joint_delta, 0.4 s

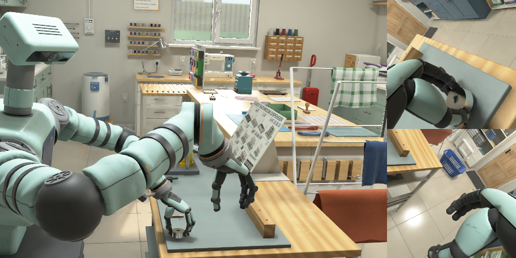R joints 73 85 -44 114 110 -84 54, 499 -263 273, 0 1 -100, 94 35 0, 52, tips 13 7 104, 20 72 105, 5 72 106. L joints 59 49 -65 124 59 -94 100, 444 87 38, 1 0 -100, -97 25 -1, 29, tips 13 -18 105, 20 -60 106, 6 -59 106. Torso joints 248. Base. Camera 276 -1082 631, 16 96 -24, 99 -16 5

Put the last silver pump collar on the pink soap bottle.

R500500500500500500500501t500500500i500501500m500500500 L576529543543636430536485t501488498i499507498m499506498 B500500500
